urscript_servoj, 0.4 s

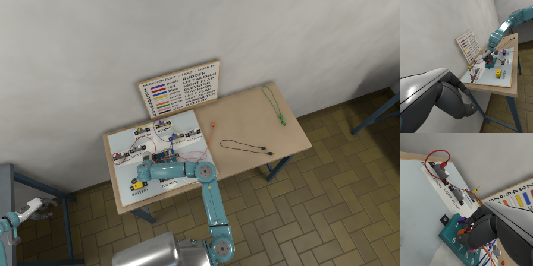R joints 104 14 -97 88 53 -85 72, 605 -63 62, 2 -25 -97, 100 1 2, 7, tips 16 31 125, 16 63 126, 7 45 63. L joints 117 81 -82 89 128 -78 -25, 475 391 243, -4 -31 -95, -75 64 -18, 14, tips 15 -26 124, 15 -68 126, 7 -43 74. Torso joints 232. Base. Camera 95 -174 1356, 41 -13 -90, -33 -94 -2
servoj([1.8186, 0.2479, -1.7002, 1.5296, 0.9218, -1.4864, 1.2548]) # right
rq_move(236) # right
set_thumb([0.016, 0.031, 0.125]) # right
set_index([0.016, 0.063, 0.126]) # right
set_middle([0.007, 0.045, 0.063]) # right
servoj([2.0454, 1.4217, -1.4395, 1.5486, 2.2256, -1.3700, -0.4324]) # left
rq_move(217) # left
set_thumb([0.015, -0.026, 0.124]) # left
set_index([0.015, -0.068, 0.126]) # left
set_middle([0.007, -0.043, 0.074]) # left
set_torso([0.232])
set_base([0.000, 0.000, 0.0000])

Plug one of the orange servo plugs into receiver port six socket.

servoj([1.7814, 0.3988, -1.5909, 1.6213, 0.9630, -1.3606, 1.2870]) # right
rq_move(221) # right
set_thumb([0.015, 0.027, 0.125]) # right
set_index([0.015, 0.067, 0.125]) # right
set_middle([0.006, 0.043, 0.072]) # right
set_thumb([0.015, -0.026, 0.125]) # left
